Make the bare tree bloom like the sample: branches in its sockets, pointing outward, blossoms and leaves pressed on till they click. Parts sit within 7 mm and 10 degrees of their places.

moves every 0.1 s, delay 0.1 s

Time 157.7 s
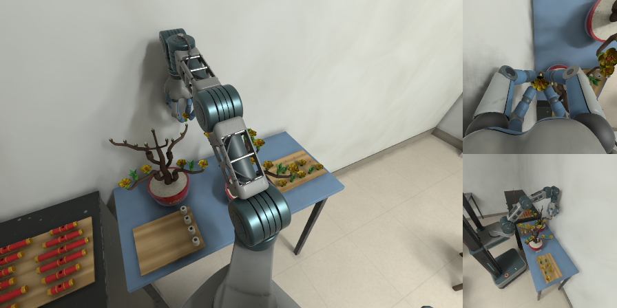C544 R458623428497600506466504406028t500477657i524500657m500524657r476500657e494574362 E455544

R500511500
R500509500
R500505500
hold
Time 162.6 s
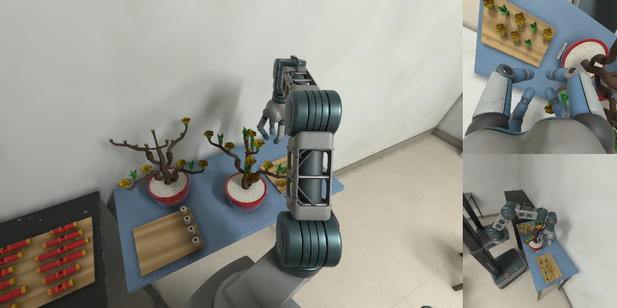C544 R546643419500600501400500492037t500472658i528500657m500528657r472500657e543567346 E455544

R526548499500518500500m500499500
R523549500500517500500
R521549501500516500500
R519548501501514499500e511521511
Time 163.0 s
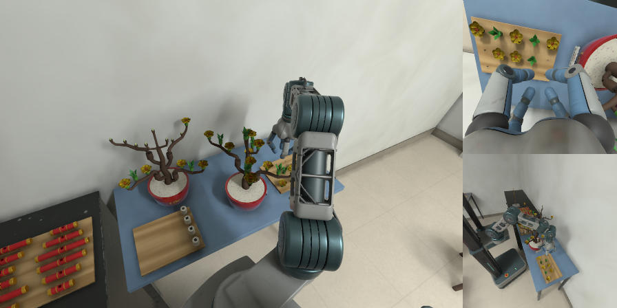C544 R557664419500600499402500517036t500473658i528500657m500527657r473500657e548573351 E455544

R515542500501510499500
R510534500501506500500
R505520500
hold
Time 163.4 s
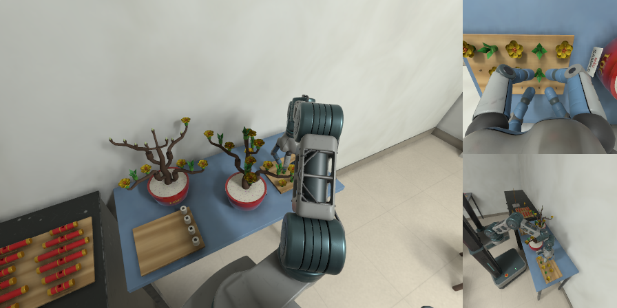C544 R562680419500600500405500530035t500473658i528500657m500527657r473500657e552581355 E455544

hold
hold
R499507501
R499514500
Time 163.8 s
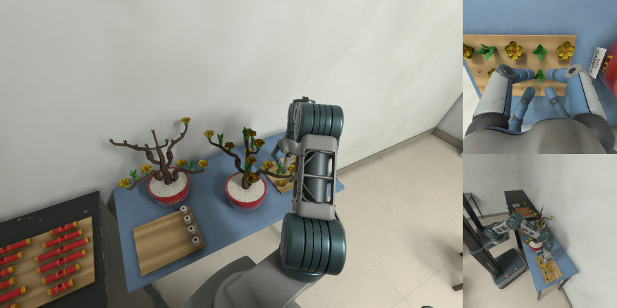C544 R563681419500600500405500530035t500473658i528500657m500527657r473500657e552581356 E455544

R500519500
R500519499
R500517500
R500514500
